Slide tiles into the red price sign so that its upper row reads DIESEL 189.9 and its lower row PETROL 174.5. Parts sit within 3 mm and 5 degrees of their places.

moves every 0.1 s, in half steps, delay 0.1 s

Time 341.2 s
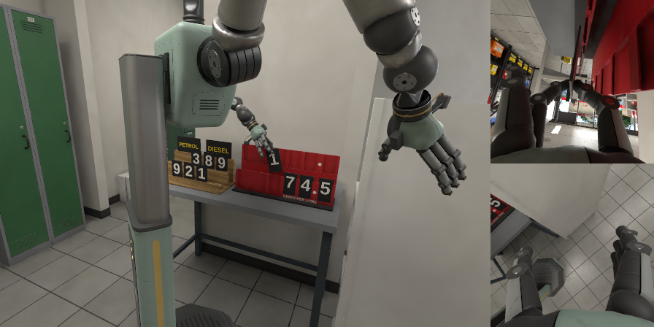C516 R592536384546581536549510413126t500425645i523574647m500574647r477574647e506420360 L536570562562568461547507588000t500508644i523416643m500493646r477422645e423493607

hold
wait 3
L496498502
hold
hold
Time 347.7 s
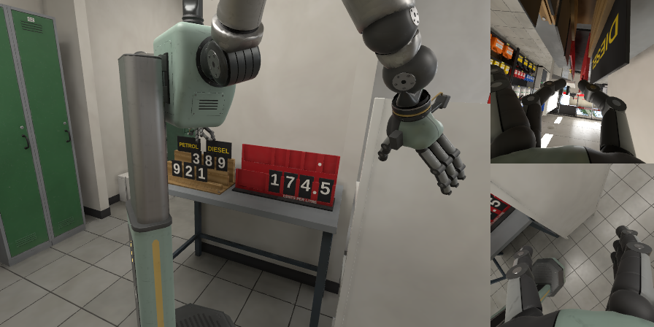C516 R592536384546581536549510413126t500425645i523574647m500574647r477574647e507420360 L452567612565565460548506588018t500518645i523399631m500483647r477398629e372472584

L418490562512500530500
L419490561514500531500
L420492559512502527500
L421494558508502522500
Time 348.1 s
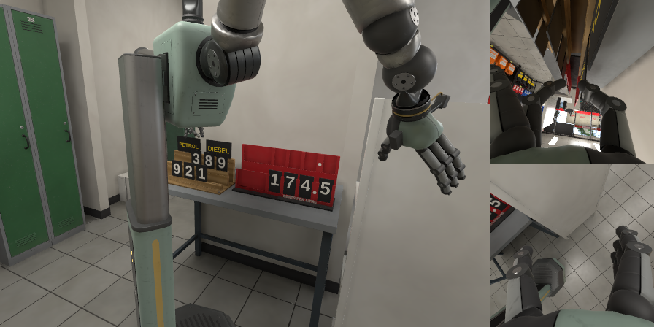C516 R592536384546581536549510413126t500425645i523574647m500574647r477574647e507420360 L434565627551580467546507589018t500518645i523399631m500483647r477398629e375467586

L432506551504500514500
L445518541
L462526526
L477530513
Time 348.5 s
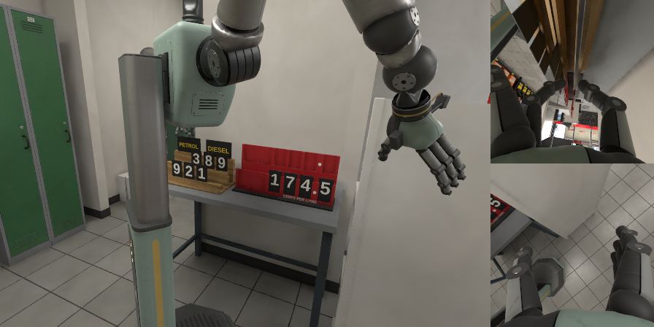C516 R592536384546581536549510413126t500425645i523574647m500574647r477574647e507420360 L419567638542586470545509589018t500518645i523399631m500483647r477398629e381467591

L489528504
L497520500
L498510499
hold
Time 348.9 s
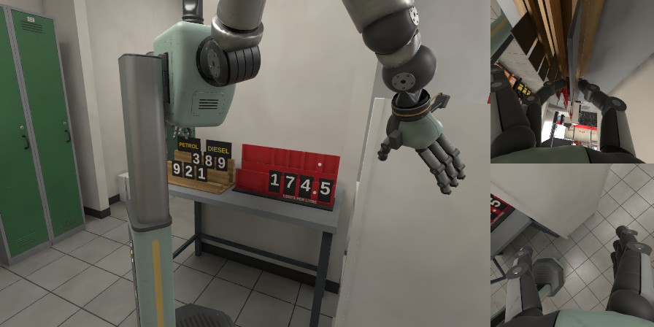C516 R592536384546581536549510413126t500425645i523574647m500574647r477574647e507420360 L416573641542586470545509589018t500518645i523399631m500483647r477398629e384471593

hold
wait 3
L500498497
L501498496
hold
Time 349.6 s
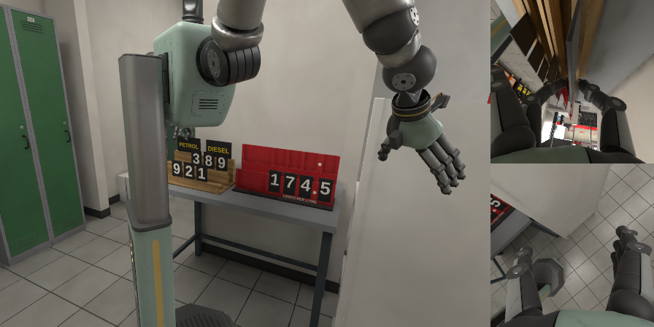C516 R592536384546581536549510413126t500425645i523574647m500574647r477574647e507420360 L416574641542586470545509589018t500518645i523399631m500483647r477398629e383471593

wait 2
Lt500496500i500499499m500504500
Lt500495500m500506500
L498498499t500495500m500506500
Lt500495500i500498498m500506500
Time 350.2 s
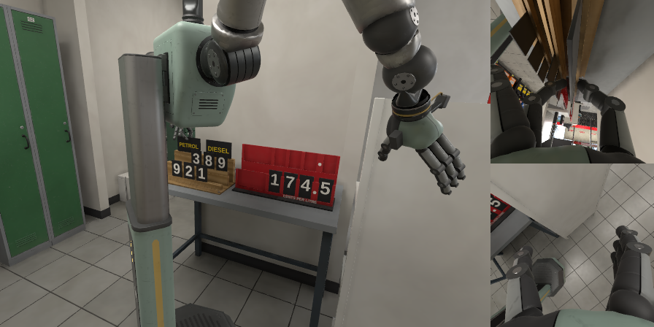C516 R592536384546581536549510413126t500425645i523574647m500574647r477574647e507420360 L416574640542586470545509589013t500516645i523399631m500485647r477398629e383471593

L498500499t500495500m500506500
Lt500495500m500506500
Lt500495500m500506499
Lt500496499m500507497
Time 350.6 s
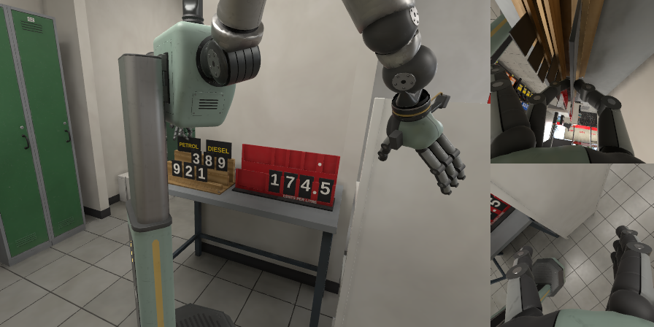C516 R592536384546581536549510413126t500425645i523574647m500574647r477574647e507420360 L416574641542586470545509589002t500511645i523400632m500492647r477398629e383471593

Lt500488494i500500499m500520489r500502502
Lt500480489i500503503m500531480r500506505
Lt500478487i500506504m500534477r500508506
L500496497t500478487i500506504m500534477r500507506
Li500506504r500506505
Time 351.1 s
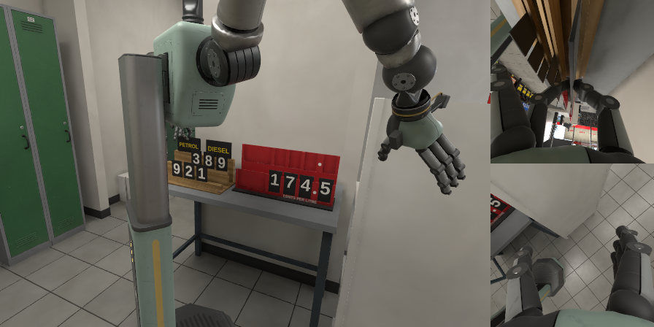C516 R592536384546581536549510413126t500425645i523574647m500574647r477574647e507420360 L416574641542586470545509589000t500509644i523404635m500494646r477403634e383471593

Li500507504r500507504
Li500507504
Li500507504r500503502
Li500507504
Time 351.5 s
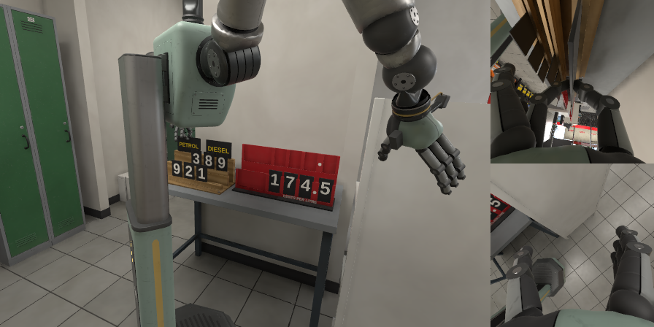C516 R592536384546581536549510413126t500425645i523574647m500574647r477574647e507420360 L416574640542586470545509589000t500508644i523412640m500493646r477413641e383471593

Li500507504
L500490497
L500476497
L503462492
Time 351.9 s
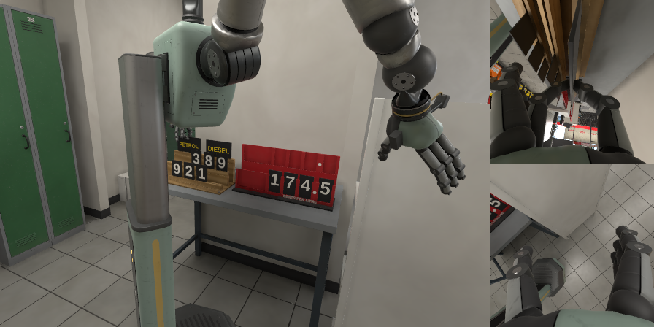C516 R592536384546581536549510413126t500425645i523574647m500574647r477574647e507420360 L416573640542586470545509589000t500508644i523420644m500493646r477414642e383471593

L512452484
L527450473e471476475
L541456458500500497500
L556468445497500490500
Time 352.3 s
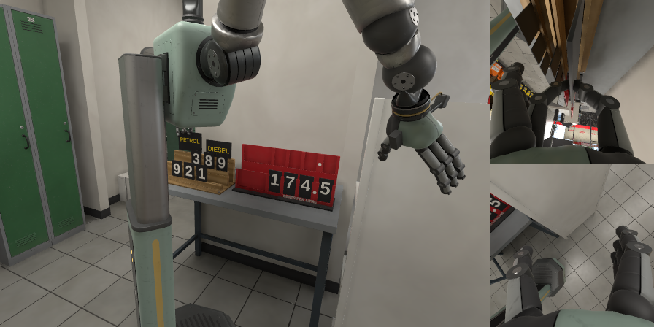C516 R592536384546581536549510413126t500425645i523574647m500574647r477574647e507420360 L419564638542586470545509589000t500508644i523421645m500493646r477413642e380465590

L568482436492500484500
L575492434489500479500
L579498435489500476500
L580500441490500474500
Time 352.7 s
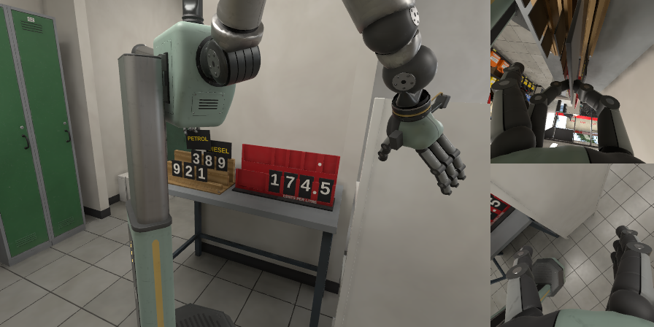C516 R592536384546581536549510413126t500425645i523574647m500574647r477574647e507420360 L434560624551580467546508588000t500508644i523421645m500493646r477413642e373465584

L582498445488500473500
L585496450490500477500
L592496455492500484500e498536506
L593496456494498488500
